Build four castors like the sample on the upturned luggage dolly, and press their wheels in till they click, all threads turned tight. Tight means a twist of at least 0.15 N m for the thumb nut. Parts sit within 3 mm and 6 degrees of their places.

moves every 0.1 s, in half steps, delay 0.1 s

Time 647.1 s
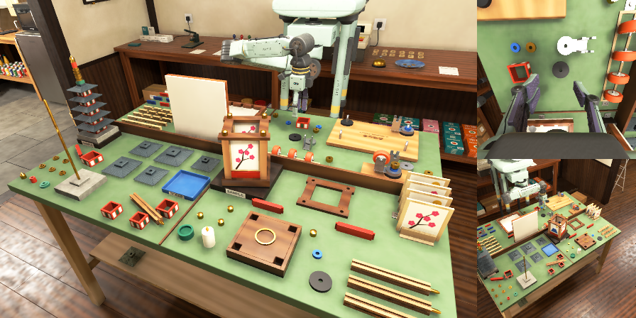C534 R553629524501600500451500413061e493587585

R394502538e499492613
R394502540500502502500e508490608
R395502543e507506596
R395504547e514504593
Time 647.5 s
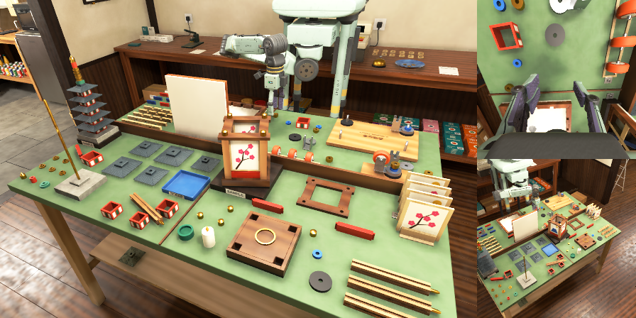C534 R530629532501600500450500413061e491587609

R399504547e521496587
R396502551502502502500e522500580
R398502553e525498572
R402504554e527492566
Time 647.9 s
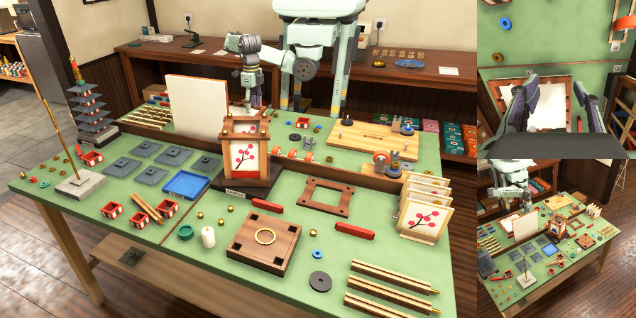C534 R509630542501600500450500414062e495588628

R402504557500502502500e526498560
R404502558e519514551
R406504558500502500500e522500543
R405504564e529484542
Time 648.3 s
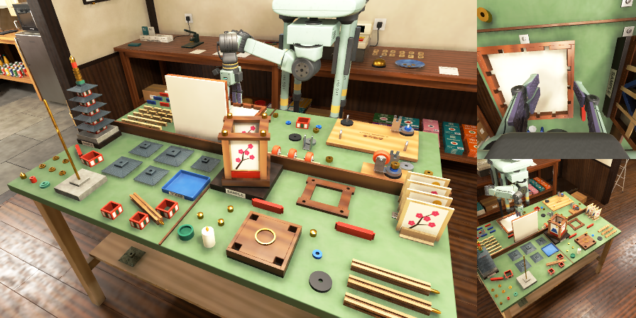C534 R488631554501600500449500414061e500588641

R406502566502502502500e524490535
R406502568e516508530
R408504568e511514524
R412504569500502502500e510512519
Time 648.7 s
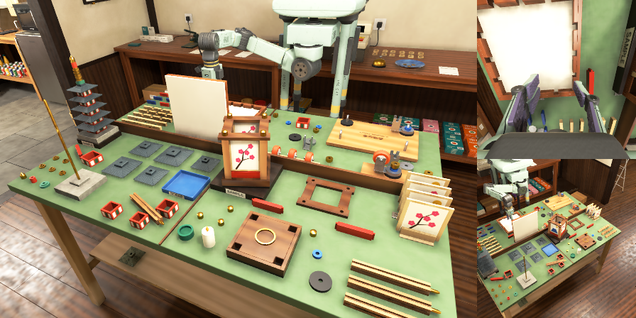C534 R469631569501600500448500415061e505588649

R414502571e506512515
R414504573e503514510
R415504575e501510506
R417504576500502500500e500506502
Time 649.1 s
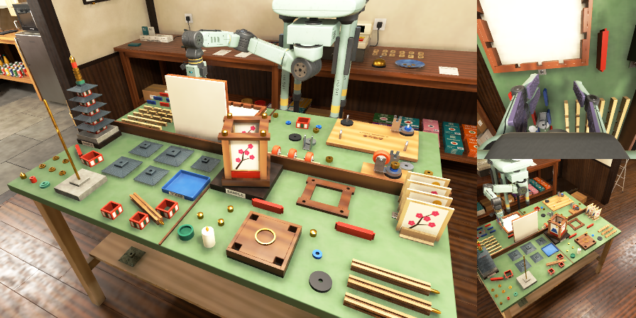C534 R451632584501600500447500415061e506591652

R419502578e498502498
R419504580502502502500
R419504580
R425508577
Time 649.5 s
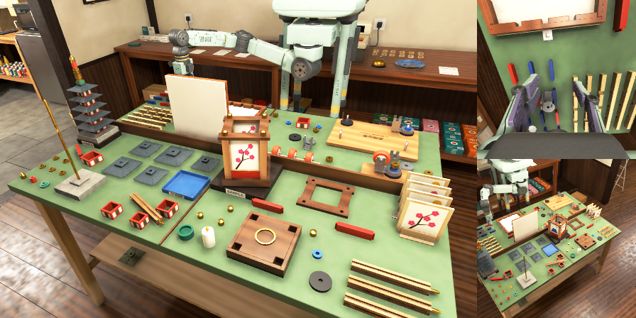C534 R434633601501600500446500416061e506592652

R436516568e488506484
R455526549e489506489
R473534525
R489532507
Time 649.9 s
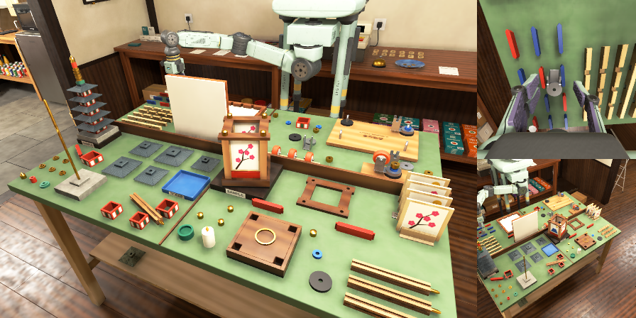C534 R422637614501600500446500416061e503594649

hold
R500504498
R500500498500502500500
hold
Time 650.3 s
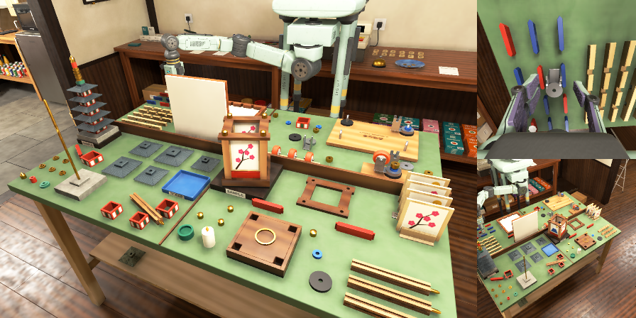C534 R421640614500600500446500416062e503596649

hold
hold
R504514503500502500482
R505528507
R505538507500502500500
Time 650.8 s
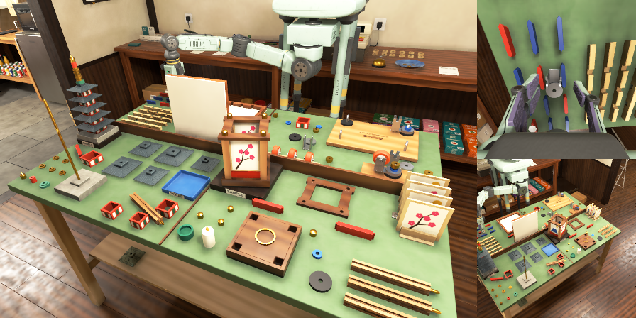C534 R421641614500600500445500416061e503597649

R501538504
R500532502
R500524500
hold
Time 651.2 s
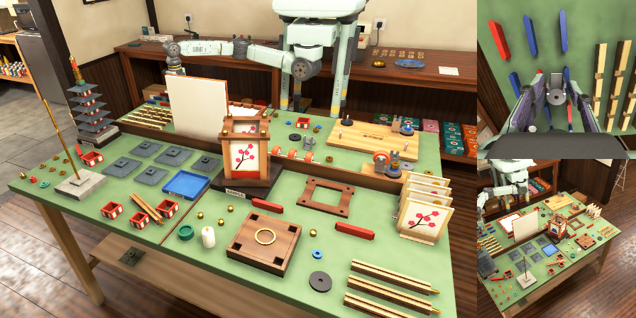C534 R422648615500600500444500417043e503601651

hold
R500500500
hold
R500500500500500500480
hold
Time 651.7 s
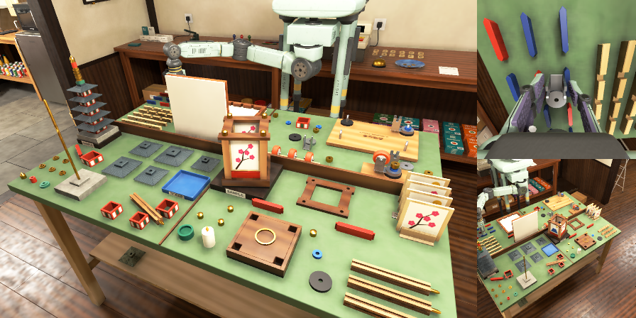C534 R422650615500600500445500417044e503602652

hold
hold
hold
hold
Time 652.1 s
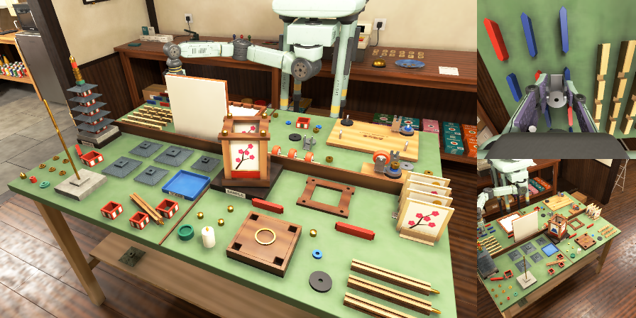C534 R422650615500600500444500417031e503602652

hold
R500500500500500500490
R500498500
R500486500e504488501
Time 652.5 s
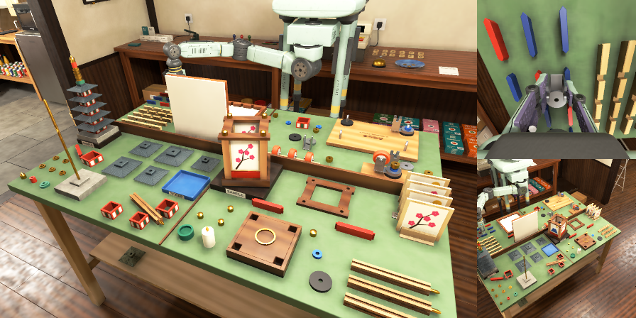C534 R422650615500600500445500417030e503602652

R500472500e504480499
R500458500e501474494
R500454498
R500460500
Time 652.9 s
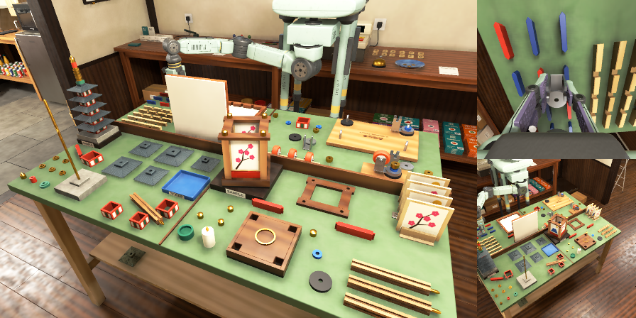C534 R422644615500600500445500417030e504598651

R500472500
R500484500
hold
hold
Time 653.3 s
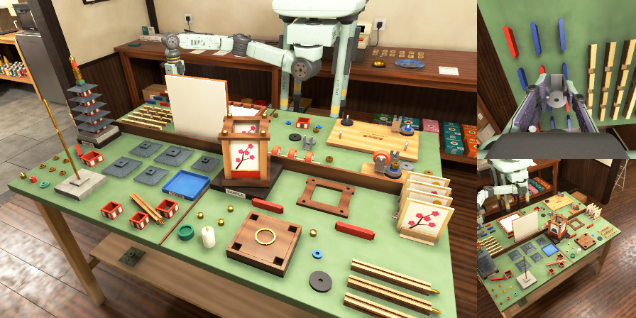C534 R422638615500600500445500417030e503595650

hold
hold
hold
R500500502
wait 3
R500478500
R502458498500502500500
R513444490500514500500
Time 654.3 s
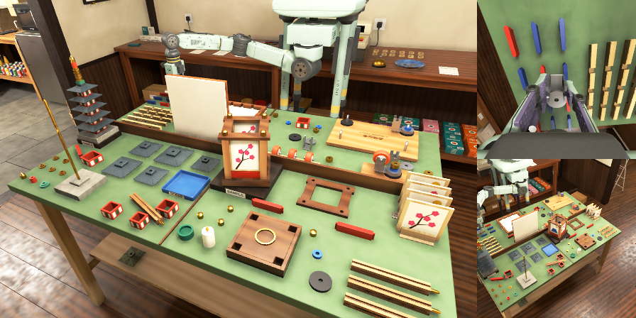C534 R422637615500600500444500417030e503595650

R527450479500528500500e512468504
R545466466500548500500e520472517
R560486456500564500500e525484527
R568498446500572500500e523492527
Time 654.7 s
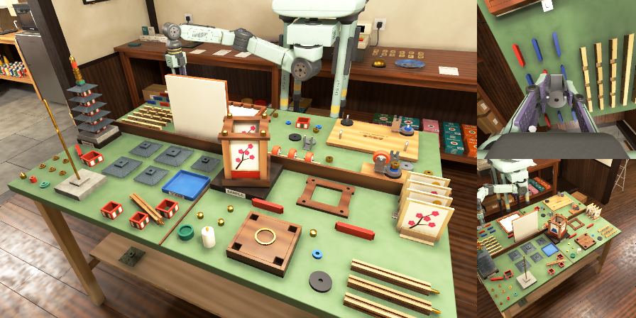C534 R427627611500600500429500429030e506589651

R570500445498574500500e519490523
R570500445498576498500e520486519
R572500445498576498500e518482515
R572500445498578498500e517480510
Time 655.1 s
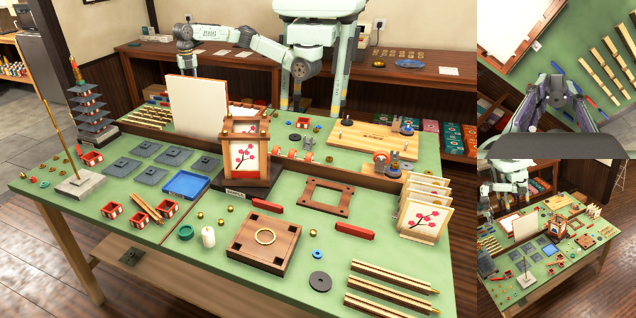C534 R440627602499600500405499468030e510587656

R570500445498576500500e515478506
R570500447500576500500e514472502
R570498445500574498500e512468498
R572500445498576498500e505482495
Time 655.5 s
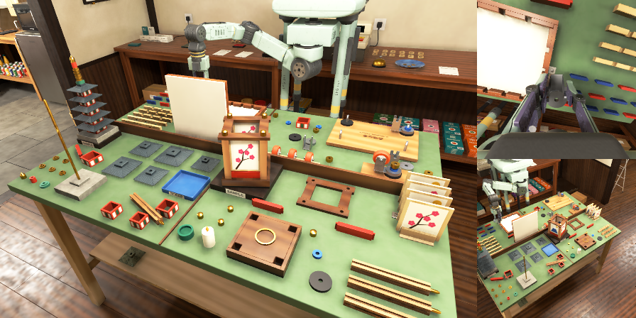C534 R456627589499600501404499529030e514582657

R572500445498576498500e499496496
R572500445498576500500e497492492
R570498443500576500500e491496489
R570500445500576498500e488494482
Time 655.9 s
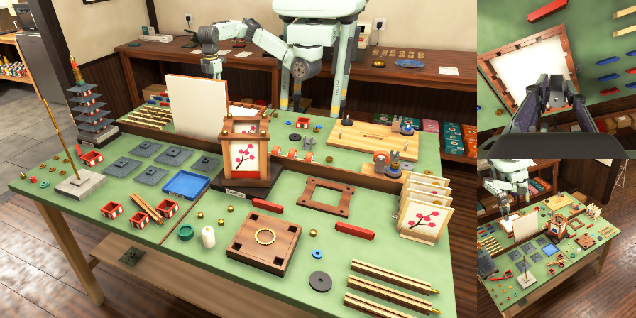C534 R471627578499600500434499575030e514578656

R570500445498578498500e483502480
R567500448498574500500e487496480
R561500452500566500500e481502477
R547502462500552498500e483500478
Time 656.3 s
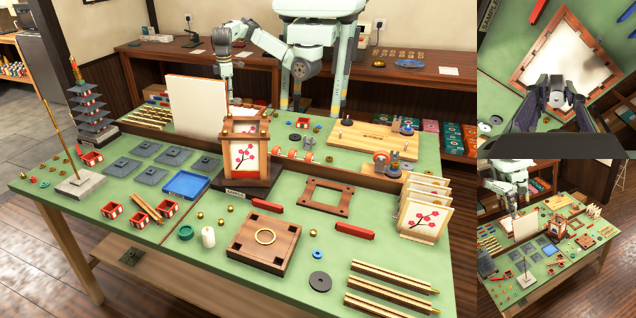C534 R484627568500600500475500597030e512577652

R531504476500536498500
R518502488498520500500
hold
hold
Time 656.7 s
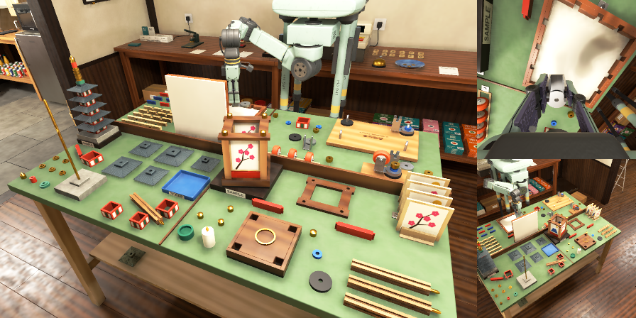C534 R493628561500600501509499600030e510576649

hold
Re494510497
Re484528496
hold
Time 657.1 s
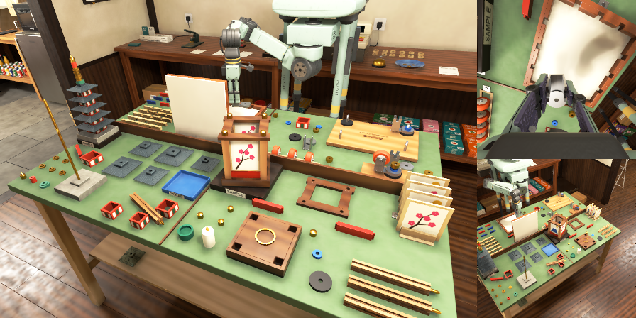C534 R493628561500600500510500600030e509577649

hold
hold
hold
B499501500
B498504500
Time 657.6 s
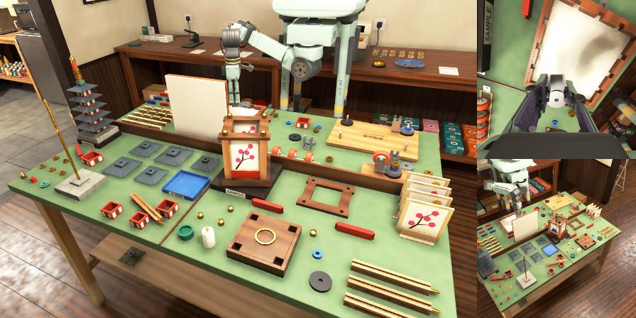C534 R493628561500600500510500600030e508580649

B496508500
B495513500
B493517500
B492521500
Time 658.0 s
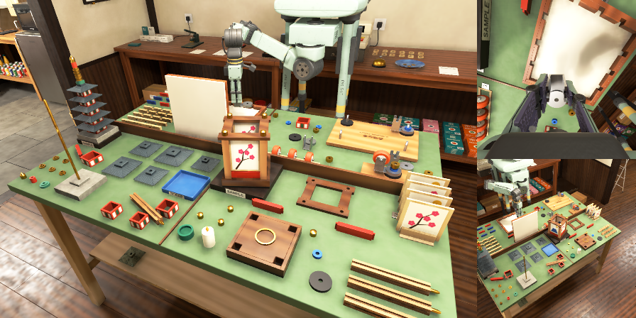C534 R496628561500600500510500600030e511580649

B491524500
B489527501
B488530501
B487533500
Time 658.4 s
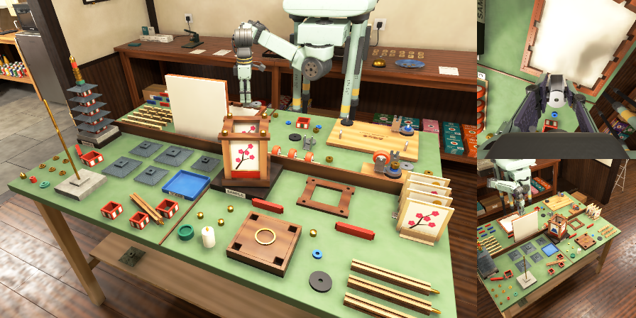C534 R507628560500600500510500600030e522580648

B486537500
B484540500
B483541501
B483542500
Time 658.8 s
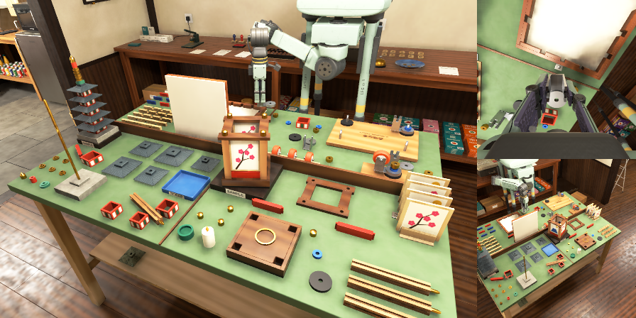C534 R523628558500600500509500600030e538580646

R498500500500500498500 B483544500
B482545500
B482546501
B482546501
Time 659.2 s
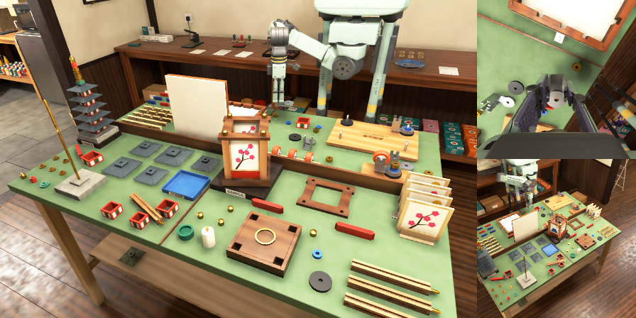C534 R543628556500600500509500600030e557580644

B482546501
B481546500
B482545500
B483544500
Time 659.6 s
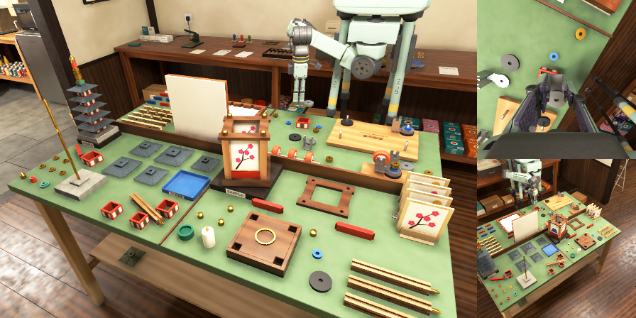C534 R564628554500600500509500600030e578580643

B483543501
B484540501
B485538500
B485537500
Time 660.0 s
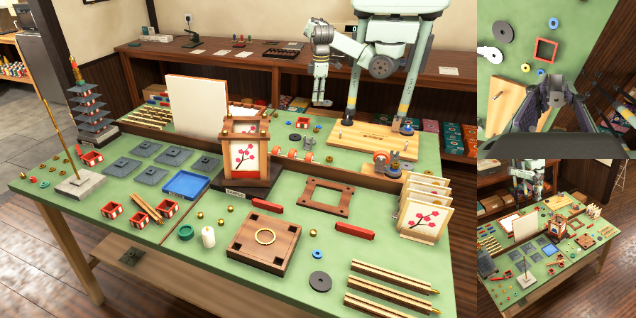C534 R583628553500600500509500600030e597580641

B486534500
B488530500
B490527500
B491524501
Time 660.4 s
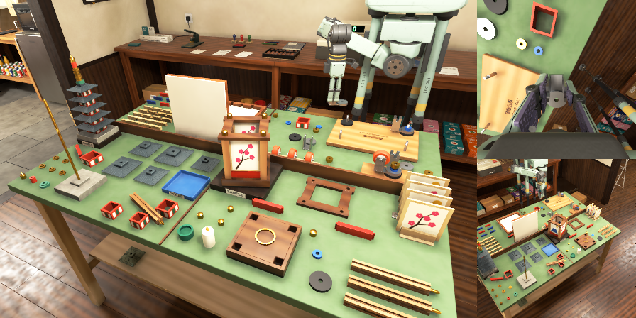C534 R598628552500600500509500600030e612580640

B492521501
B493517500
B495513500
B496508500
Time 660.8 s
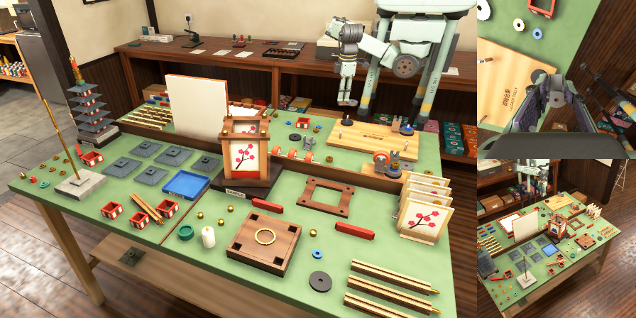C534 R608628551500600500509500600030e622580639

B498504500
hold
hold
R500500500
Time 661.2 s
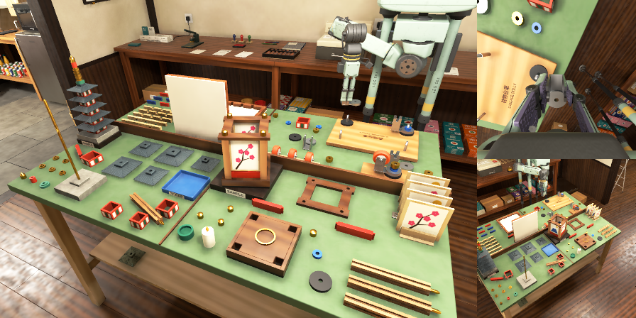C534 R610628551500600500509500600030e624580639

hold
hold
hold
R498496500500512500500
R496494497500526500500
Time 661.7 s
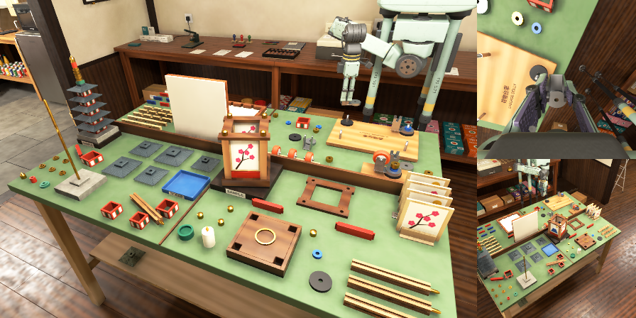C534 R610628551500600500510500600030e624580639

R496496497500538500500
R496500497500544500500
R496502497500538500500
R496504497500526500500e498500498
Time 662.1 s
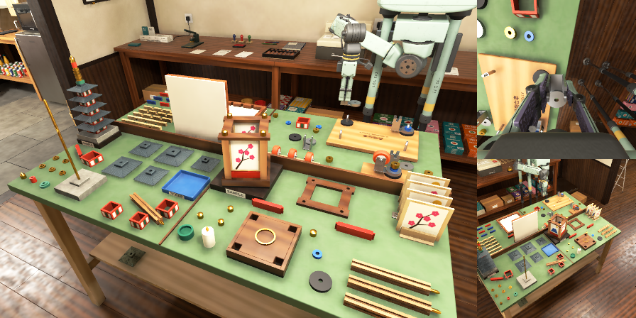C534 R610627550500600500537500593030e625577638

R498502498500514500500
hold
hold
R500500500
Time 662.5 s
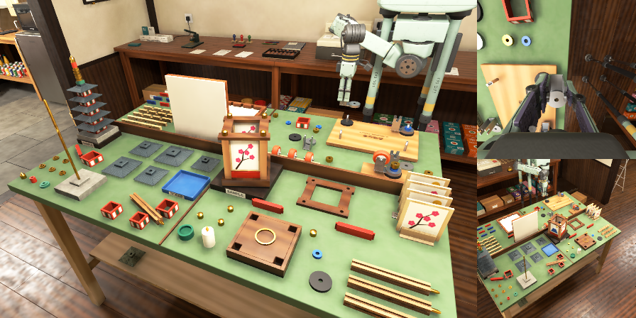C534 R609628550500600500545500589030e625577638

hold
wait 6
R484502484
R468508469
R464518465500502500500
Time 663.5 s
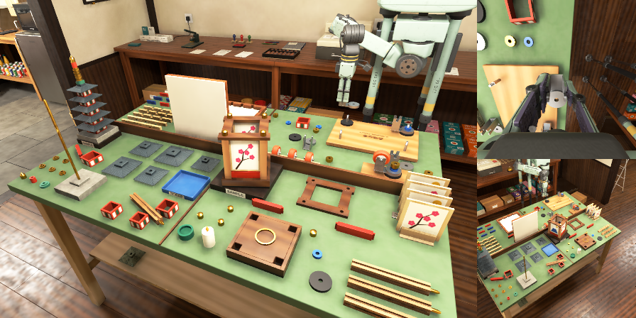C534 R608628549500600500545500589030e624577637

R468522469
R480524481
R491526493
R500524500
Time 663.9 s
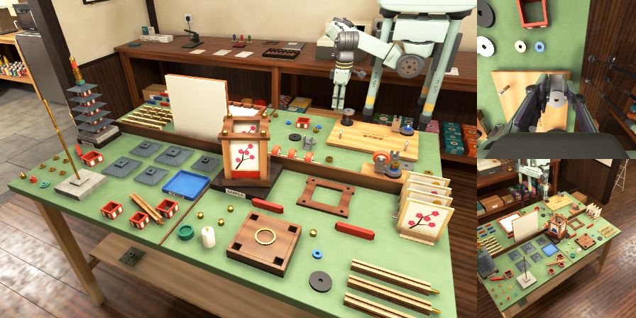C534 R602632543500600501546499589030e620579630

R502522500
R500522500
R500520500
R500512500
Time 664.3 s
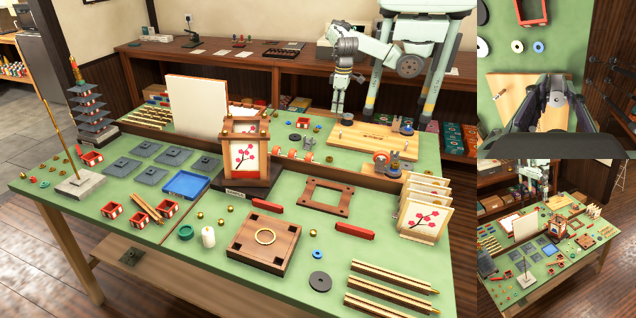C534 R602638542500600500545500589030e619582631

hold
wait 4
R500500500
R502494502
hold
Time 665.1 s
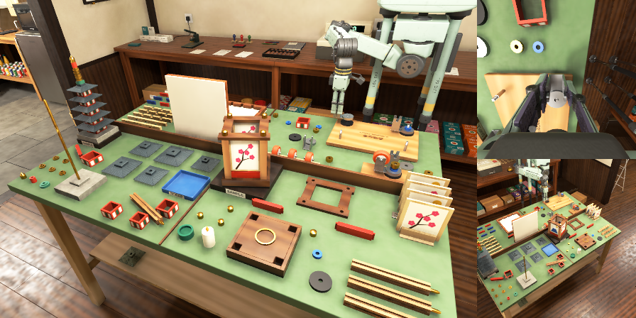C534 R601638542501600500545500589030e619583631

R500498500
R500506500e502496500
R500510500
R500506500
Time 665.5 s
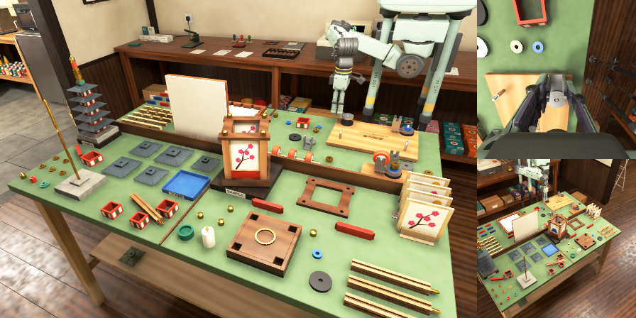C534 R602638542500600500545500589030e619582631

R500506500500500500500
hold
hold
hold
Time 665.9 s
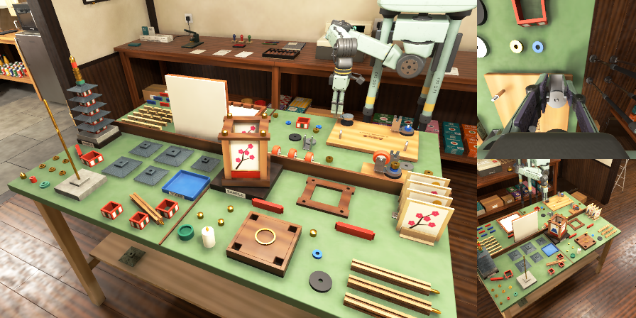C534 R602638543501600499546500589030e619582631

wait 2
R500500500
R500494500
hold
R500498500
R500506500
